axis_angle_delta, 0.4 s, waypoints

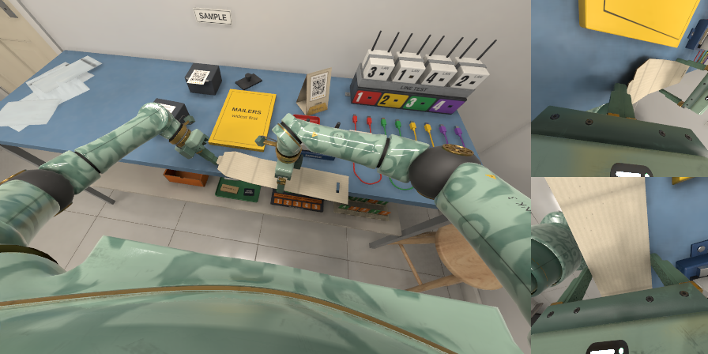R 453 3 812, 2 1 -100, 100 -7 2, 103. L 467 243 818, -4 -64 -77, -5 -76 64, 0. Base. Camera 128 11 1364, 48 8 -87, 16 -99 0

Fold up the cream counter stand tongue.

right position: 0.0 0.0 -0.2; rotation: 0.98 -0.16 -0.13 0.4; gripper: 10.1
left position: -0.1 -1.9 2.3; rotation: 0.35 -0.35 -0.87 0.4
base: 0.0 0.0 0.0
